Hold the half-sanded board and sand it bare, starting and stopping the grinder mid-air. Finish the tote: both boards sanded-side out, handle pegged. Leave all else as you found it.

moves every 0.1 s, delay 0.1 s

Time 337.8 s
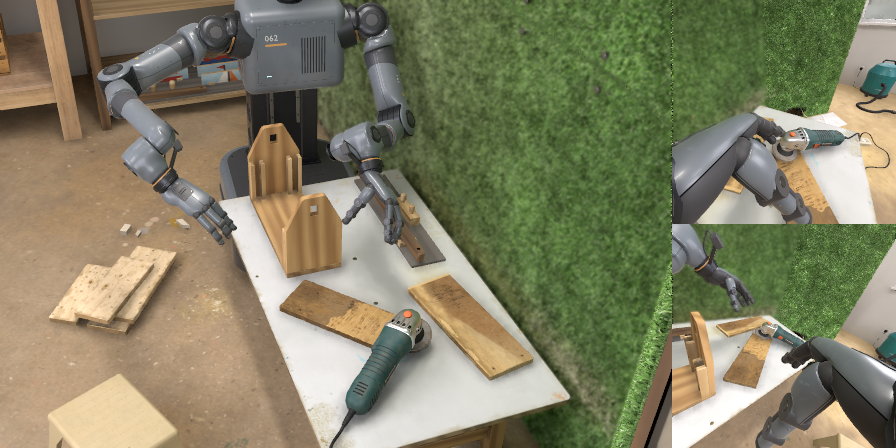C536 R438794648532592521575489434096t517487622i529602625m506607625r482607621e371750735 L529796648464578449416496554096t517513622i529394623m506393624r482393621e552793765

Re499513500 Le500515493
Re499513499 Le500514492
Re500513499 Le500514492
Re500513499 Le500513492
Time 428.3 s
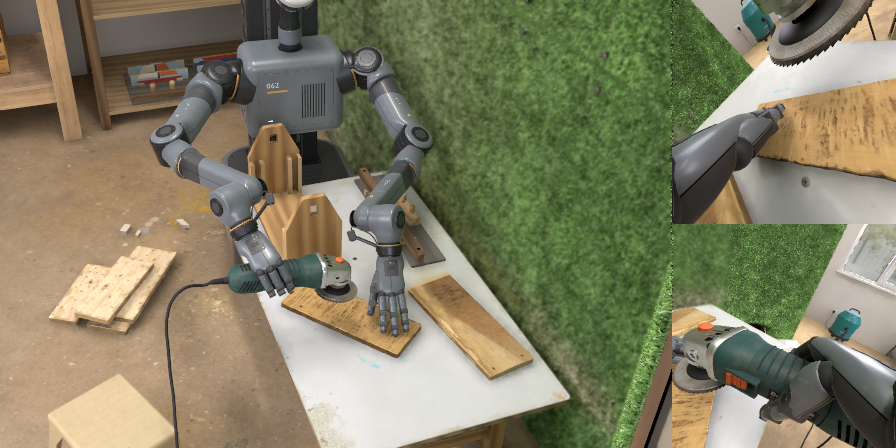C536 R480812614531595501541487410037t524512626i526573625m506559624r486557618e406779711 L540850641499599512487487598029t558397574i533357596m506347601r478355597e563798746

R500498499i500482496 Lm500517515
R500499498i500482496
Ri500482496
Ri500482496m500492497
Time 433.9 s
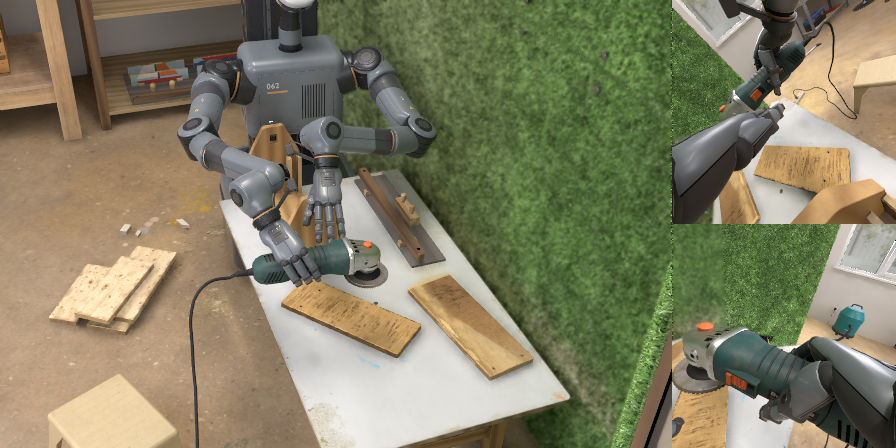C536 R495799609540592506537490408037t524512626i526573625m506559624r486557619e425771707 L501801662499600493487507599029t558397574i533357596m506347601r478355597e564789744

Ri500482496
Ri500482496
Ri500482496
Ri500482496
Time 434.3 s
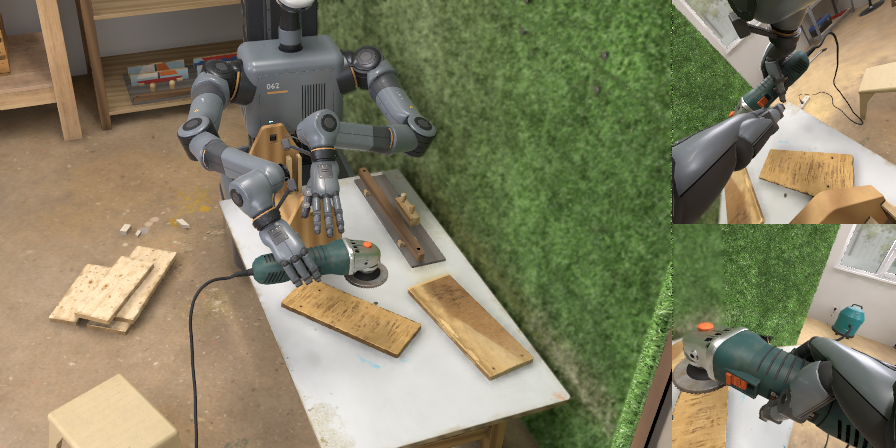C536 R495799609540592506537490408037t524512626i526573625m506559624r486557619e425771707 L500799662501600491486509599029t558397574i533357596m506347601r478355597e564789743

Rt502524498i500482496
R499491502i500482496
R499490503i500482496
Ri500482496
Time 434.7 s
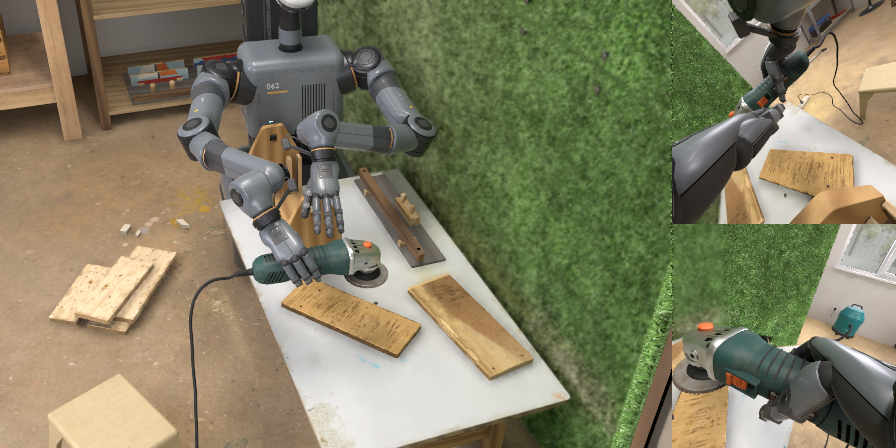C536 R495799609540592506537490408037t524512626i526573625m506559624r486557619e424771707 L500799662501600491487509599029t558397574i533357596m506347601r478355597e564789743

Ri500482496
Ri500482496
Ri500482496
R499493501i500482496
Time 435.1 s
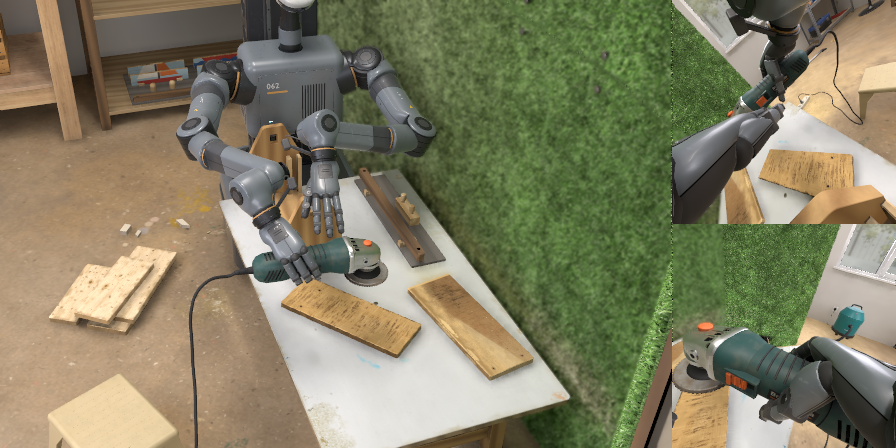C536 R495798609540592506537490408037t525512626i526573625m506559624r486557619e424771707 L500799662501600491487509599029t558397574i533357596m506347601r478355597e564789743

Ri500482496m499493497
Ri500482496
Ri500482496
Ri500482496
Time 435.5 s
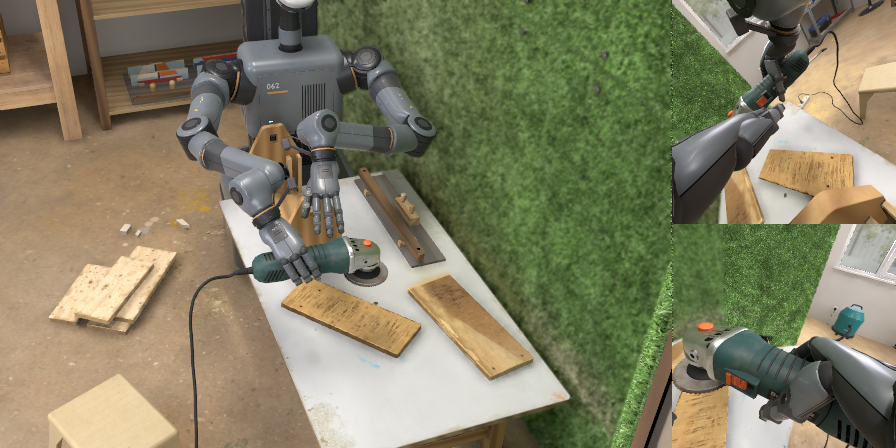C536 R495798609540592506537490408037t525512626i526573625m506559624r486557619e424771707 L500799662501600491487509599029t558397574i533357596m506347601r478355597e564789743

Ri500482496
Ri500482496
Ri500482496
Ri500482496
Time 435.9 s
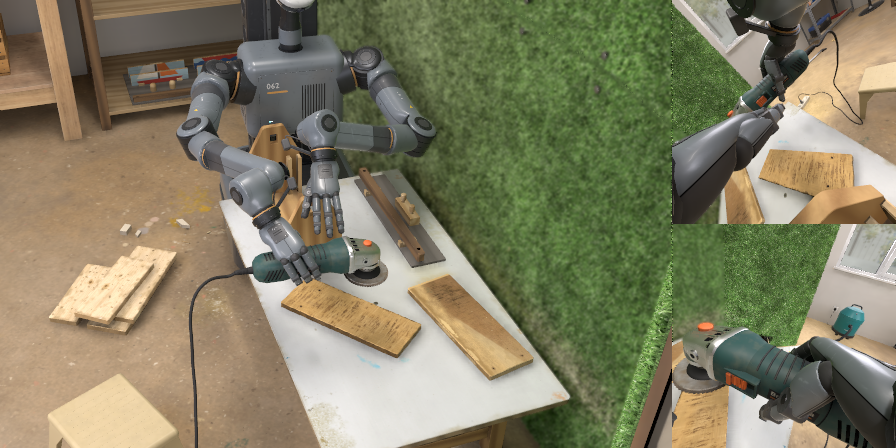C536 R495798609540592506537490408037t525512626i526573625m506559624r486557619e424771707 L500799662501600491487509599029t558397574i533357596m506347601r478355597e564789743

Ri500482496
Ri500482496
Rt501524498i500482496
Ri500482496
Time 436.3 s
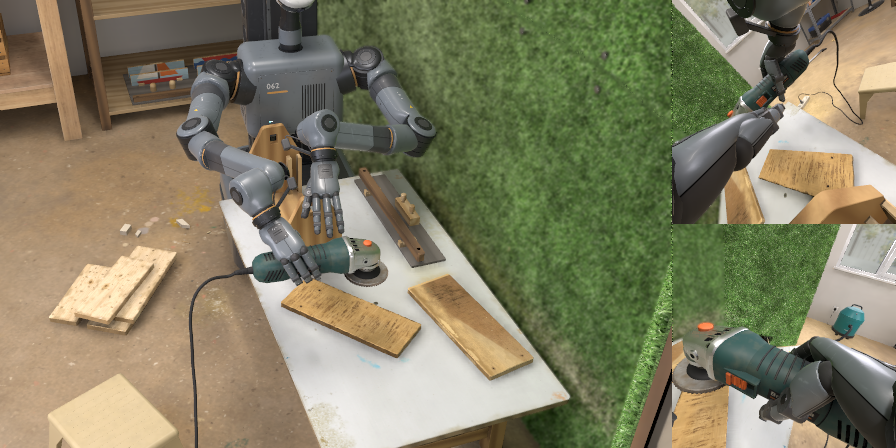C536 R495798609540592506537490408037t525512626i526573625m506559624r486557619e424771707 L500799662501600491487509599029t558397574i533357596m506347601r478355597e564789743

Ri500482496
Ri500482496
Ri500482496
Ri500482496
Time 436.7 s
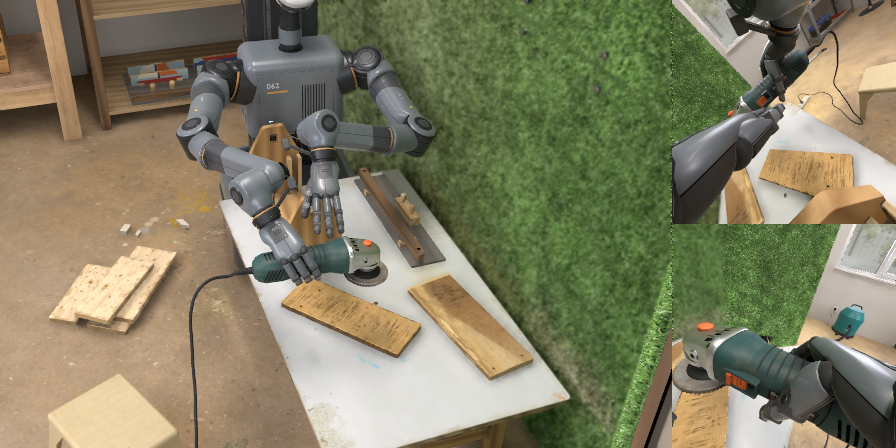C536 R495798609540592506537490408037t524512626i526573625m506559624r486557619e424771707 L500799662501600491487509599029t558397574i533357596m506347601r478355597e564789743

Ri500482496
Ri500482496
Ri500482496
Ri500482496
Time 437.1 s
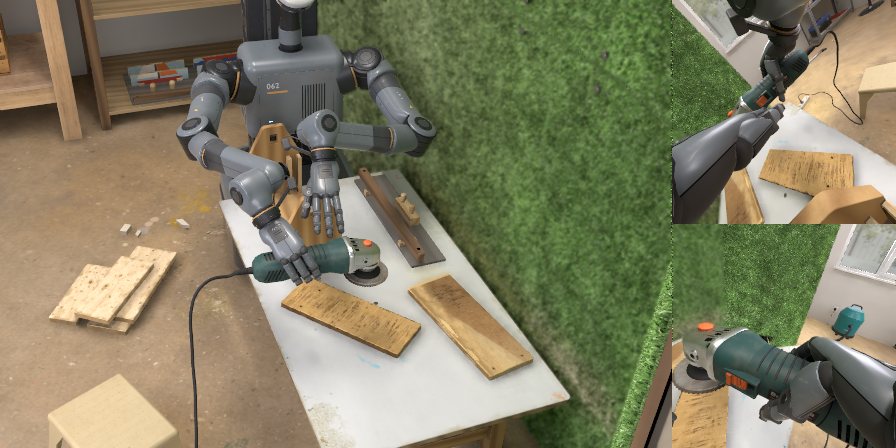C536 R495798609540592506537490408037t524512626i526573625m506559624r486557619e424771707 L500799662501600491487509599029t558397574i533357596m506347601r478355597e564789743

Ri500482496
Ri500482496
Ri500482496
Ri500482496
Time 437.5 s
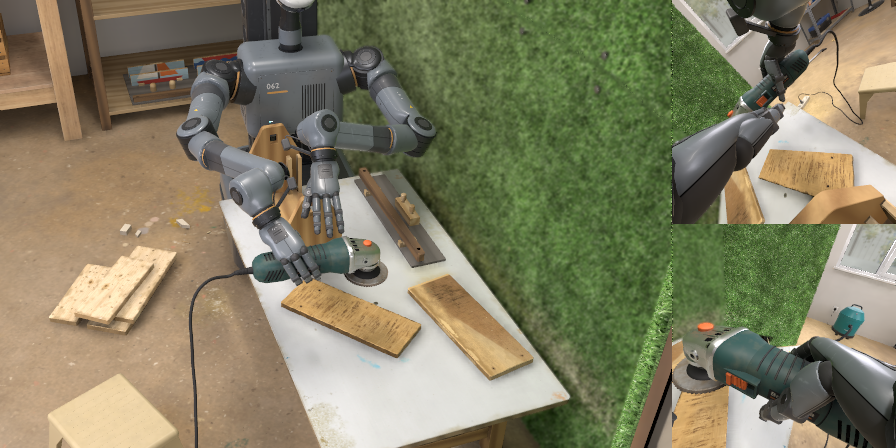C536 R495798609540592506537490408037t524512626i526573625m506559624r486557619e424771707 L500799662501600491487509599029t558397574i533357596m506347601r478355597e564789743

Ri500482496
Ri500482496
Ri500482495r499499500
Rt502524498i500482495
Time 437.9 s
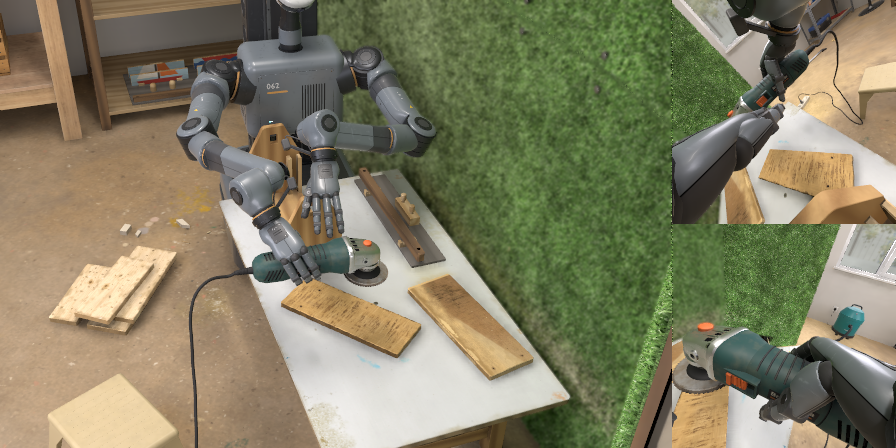C536 R495798609540592506537490408037t524512626i526573625m506559624r486557619e424771707 L500799662501600491487509599029t558397574i533357596m506347601r478355597e564789743

Ri500482496
Ri500483496
Ri500482496
Ri500482496
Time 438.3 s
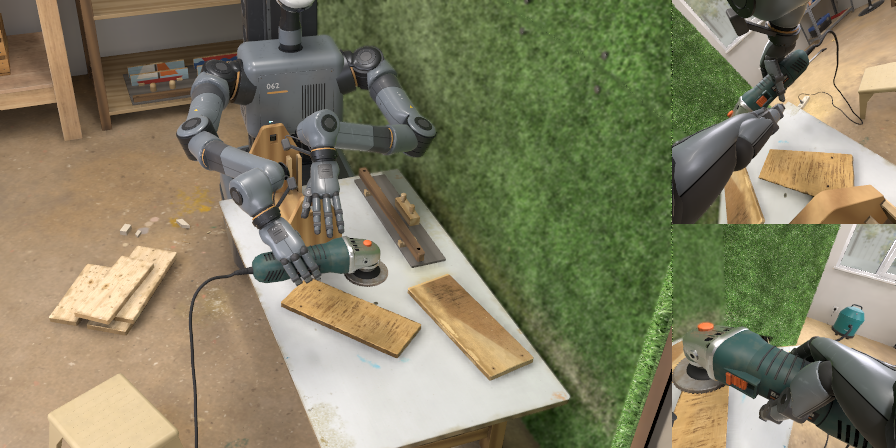C536 R495798609540592506537490408037t525512626i526573625m506559624r486557619e424771707 L500799662501600491487509599029t558397574i533357596m506347601r478355597e564789743

Ri500482496 L501497498
Ri500482496 L502496491
Ri500482496 L503495485499501501500
Ri500482496 L503495482500501502500e497491496
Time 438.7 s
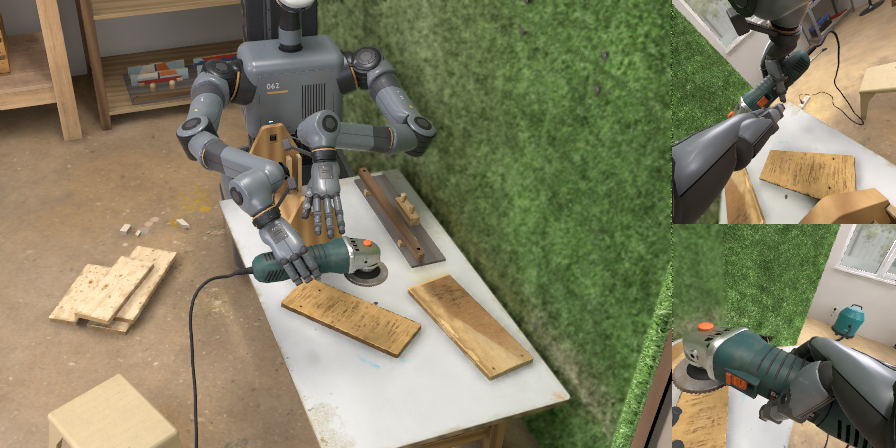C536 R495798609540592506537490408037t525512626i526573625m506559624r486557619e424771707 L501799660501600491487509599029t558397574i533357596m506347601r478355597e563788743

Ri500482496 L503495484
Ri500482496 L503496488
Ri500482496 L502498492
Ri500482496 L503498493
